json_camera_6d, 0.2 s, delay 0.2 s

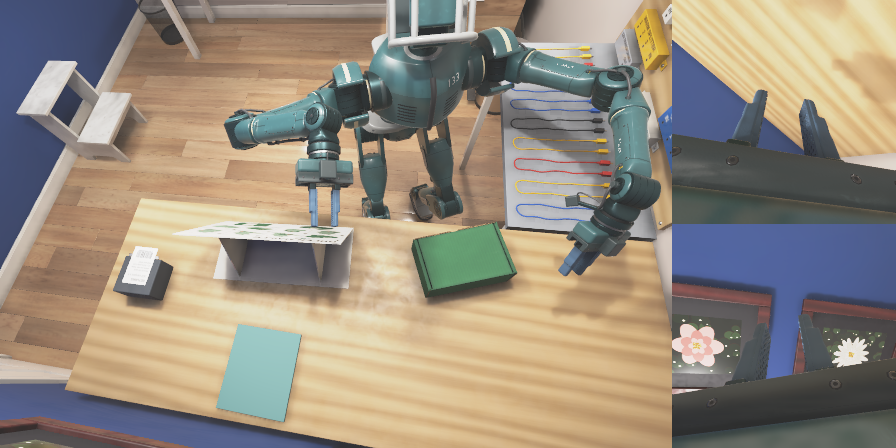R -23 -6 719, 2 100 -10, 97 1 24, 30. L 536 103 814, -21 80 56, 94 0 34, 34. Base. Camera 1035, -11 -40 -91
{"right": {"position": [-0.023, -0.006, 0.719], "rotation": [-0.240, 0.098, 0.966, 0.971, 0.009, 0.240], "gripper": 0.030}, "left": {"position": [0.536, 0.103, 0.814], "rotation": [-0.275, -0.601, 0.751, 0.939, 0.001, 0.344], "gripper": 0.034}, "base": [0.000, 0.000, 0.000]}

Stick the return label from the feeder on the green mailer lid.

{"right": {"position": [-0.024, -0.006, 0.720], "rotation": [-0.239, 0.098, 0.966, 0.971, 0.008, 0.239], "gripper": 0.030}, "left": {"position": [0.536, 0.102, 0.814], "rotation": [-0.267, -0.604, 0.751, 0.940, 0.008, 0.341], "gripper": 0.034}, "base": [-0.033, -0.052, 0.011]}
